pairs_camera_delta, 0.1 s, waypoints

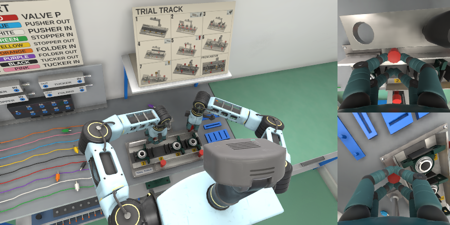R 117 75 1217, -13 57 81, -12 80 -59, 0, tips 19 -5 129, 19 5 130, -19 5 130, -19 -5 130. L -66 130 1149, -16 52 84, 96 -13 26, 20, tips 19 19 130, 19 -17 131, -19 -5 130, -19 5 130. Base. Camera 1107, 15 -52 -84

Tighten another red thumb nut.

R: position x=-1 y=+0 z=-2 rotation rx=-5.6 ry=+24.6 rz=+33.9 thumb thumb_x=-1 thumb_y=+25 thumb_z=-17 index index_x=+0 index_y=-35 index_z=-29 middle middle_x=+0 middle_y=-36 middle_z=-30 ring ring_x=+0 ring_y=+36 ring_z=-29 | L: position x=-6 y=+0 z=-4 rotation rx=-1.8 ry=+8.1 rz=+12.8 grip=-15 thumb thumb_x=+0 thumb_y=-26 thumb_z=-13 index index_x=+0 index_y=+40 index_z=-27 middle middle_x=+0 middle_y=+34 middle_z=-29 ring ring_x=+0 ring_y=-35 ring_z=-30 | base forward=+0 left=+0 turn_left=+0.0
